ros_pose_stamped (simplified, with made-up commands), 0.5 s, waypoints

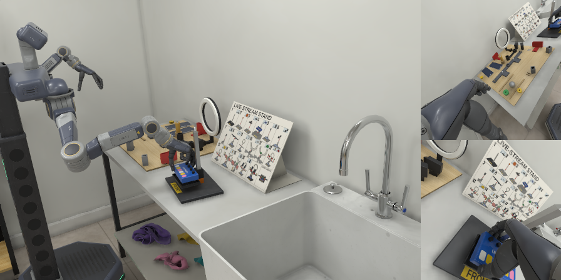R 460 -533 92, 2 -1 -100, 98 -18 2, 66, tips 15 4 125, 23 85 125, 7 86 125, -10 42 56, -22 42 51. L 348 328 293, -8 -16 -98, -91 42 0, 96, tips 15 12 123, 21 -106 124, 4 -106 125, -12 -107 122, -28 -104 102. Base. Camera -235 -2038 828, 45 82 -36, 86 -51 -8
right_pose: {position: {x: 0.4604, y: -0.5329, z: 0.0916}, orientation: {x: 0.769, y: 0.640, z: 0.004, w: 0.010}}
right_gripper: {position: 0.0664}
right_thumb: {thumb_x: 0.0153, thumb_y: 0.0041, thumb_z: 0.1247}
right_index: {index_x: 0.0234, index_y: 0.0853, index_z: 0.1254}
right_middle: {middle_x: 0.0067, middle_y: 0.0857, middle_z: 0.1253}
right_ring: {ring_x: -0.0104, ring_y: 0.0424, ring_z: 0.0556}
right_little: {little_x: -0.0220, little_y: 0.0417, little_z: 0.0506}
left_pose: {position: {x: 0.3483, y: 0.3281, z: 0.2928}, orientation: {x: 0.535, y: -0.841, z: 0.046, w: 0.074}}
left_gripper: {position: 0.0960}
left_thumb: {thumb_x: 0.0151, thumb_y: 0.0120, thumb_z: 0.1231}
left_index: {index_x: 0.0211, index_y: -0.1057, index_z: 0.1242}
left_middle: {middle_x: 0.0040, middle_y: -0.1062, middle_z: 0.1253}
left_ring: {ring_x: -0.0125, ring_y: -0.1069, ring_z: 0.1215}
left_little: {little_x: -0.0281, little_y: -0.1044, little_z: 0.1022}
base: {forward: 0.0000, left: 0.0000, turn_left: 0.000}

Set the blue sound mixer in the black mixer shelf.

right_pose: {position: {x: 0.4602, y: -0.5313, z: 0.0824}, orientation: {x: 0.770, y: 0.638, z: 0.005, w: 0.010}}
right_gripper: {position: 0.0519}
right_thumb: {thumb_x: 0.0161, thumb_y: 0.0310, thumb_z: 0.1227}
right_index: {index_x: 0.0224, index_y: 0.0717, index_z: 0.1245}
right_middle: {middle_x: 0.0064, middle_y: 0.0721, middle_z: 0.1230}
right_ring: {ring_x: -0.0106, ring_y: 0.0427, ring_z: 0.0555}
right_little: {little_x: -0.0212, little_y: 0.0409, little_z: 0.0512}
left_pose: {position: {x: 0.3483, y: 0.3281, z: 0.2928}, orientation: {x: 0.534, y: -0.841, z: 0.046, w: 0.074}}
base: {forward: 0.0000, left: -0.0002, turn_left: 0.000}
